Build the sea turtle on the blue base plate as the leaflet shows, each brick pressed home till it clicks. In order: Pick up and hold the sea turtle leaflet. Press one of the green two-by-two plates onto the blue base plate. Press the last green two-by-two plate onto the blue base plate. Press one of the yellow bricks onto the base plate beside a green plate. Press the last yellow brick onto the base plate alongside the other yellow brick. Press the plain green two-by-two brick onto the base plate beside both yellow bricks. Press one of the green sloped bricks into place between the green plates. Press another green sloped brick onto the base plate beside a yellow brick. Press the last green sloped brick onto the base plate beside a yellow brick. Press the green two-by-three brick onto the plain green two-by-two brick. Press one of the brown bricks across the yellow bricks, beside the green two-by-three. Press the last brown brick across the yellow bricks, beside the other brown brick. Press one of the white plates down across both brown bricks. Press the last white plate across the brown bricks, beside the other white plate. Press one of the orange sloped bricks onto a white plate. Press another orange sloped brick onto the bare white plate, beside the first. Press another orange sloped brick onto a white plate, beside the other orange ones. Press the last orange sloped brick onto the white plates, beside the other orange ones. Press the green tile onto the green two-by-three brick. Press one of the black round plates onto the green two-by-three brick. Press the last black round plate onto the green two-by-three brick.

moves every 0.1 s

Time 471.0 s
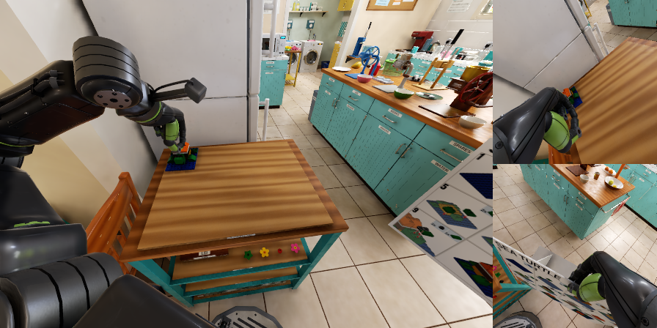C541 R648548277460591507580531551000t515540624i521553626m503554626r487552622l472552609e627541202 L457561335500600501502501400000t517461606i519449607m506456568r490459561l479460555e386541303 E524541

L516477472499517499500
L514480477499517500500
L511484481499513500500
L509487484499508500500
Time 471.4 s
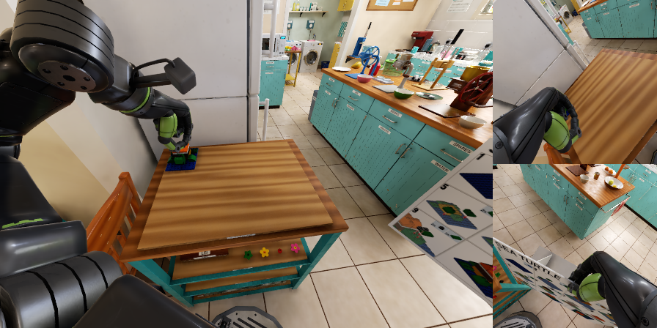C541 R648548277460591507580531551000t515540624i521553626m503554626r487552622l472552609e627541202 L463553325500600501481501402000t517461606i519449607m506456568r490459561l479460555e388537304 E524541

L506490488
L503495494500501499500
hold
hold
hold
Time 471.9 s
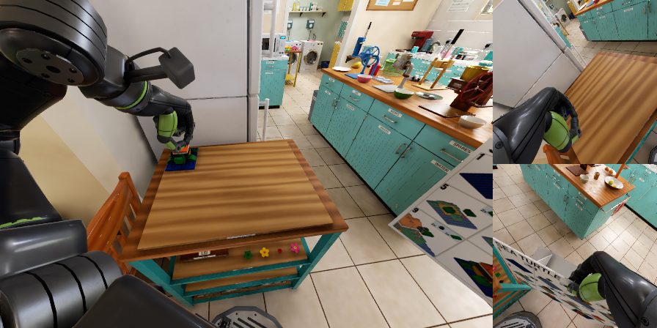C541 R648548277460591507580531551000t515540624i521553626m503554626r487552622l472552609e627541202 L465551323500600501479501402000t517461606i519449607m506456568r490459561l479460555e389534304 E524541

hold
L498499500
L498500501
hold
